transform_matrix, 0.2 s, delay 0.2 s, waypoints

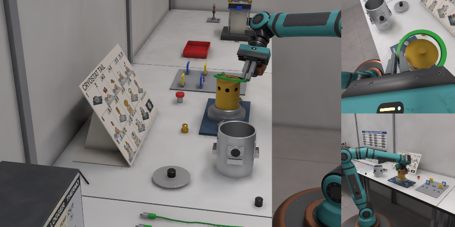R 397 -214 171, 45 61 -65, 81 -58 2, 9. Camera 953 1374 827, -16 -89 -44, -99 17 1
matrix: 0.367 0.813 0.452 0.397 0.539 -0.581 0.609 -0.214 0.758 0.020 -0.651 0.171; gripper: 0.009

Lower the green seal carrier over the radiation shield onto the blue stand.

matrix: 0.379 0.810 0.449 0.397 0.540 -0.587 0.604 -0.214 0.752 0.013 -0.659 0.112; gripper: 0.000
